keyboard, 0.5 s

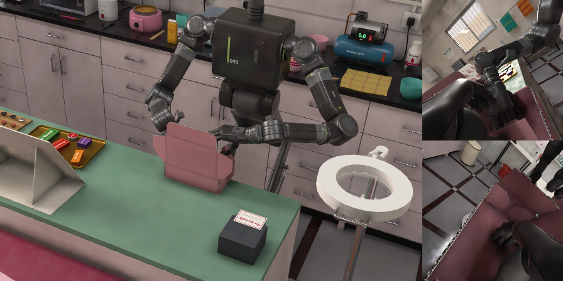R -15 1189 1626, 1 100 -1, 91 -2 -42, 80, tips 15 -2 124, 21 95 125, 4 93 125, -12 95 121, -28 95 107. L 77 1064 1598, -48 87 14, 83 50 -23, 53, tips 14 -13 124, 21 -80 126, 4 -81 125, -12 -81 122, -27 -83 109. Camera 2005, 3 54 84, 100 -5 0

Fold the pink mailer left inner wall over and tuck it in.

R> z8 thumb -1 1 1 middle 0 1 -1 L> d69 r23 s34 x2 thumb 1 0 1
